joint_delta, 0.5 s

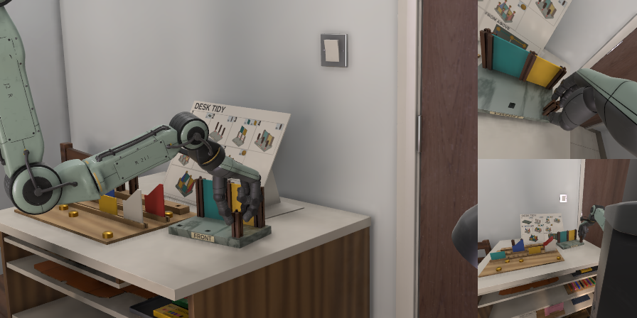R joints -21 2 107 9 -70 -9, 540 234 74, 3 7 -100, 86 51 6, 24, tips 19 35 148, 32 82 150, 8 75 148, -14 50 71. Torso joints 731. Base. Camera 451 -1491 581, 6 98 -21, 100 -6 -4

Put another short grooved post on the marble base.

R500502509499489502505t500497500i499499500m500505501r501499508 B500500500
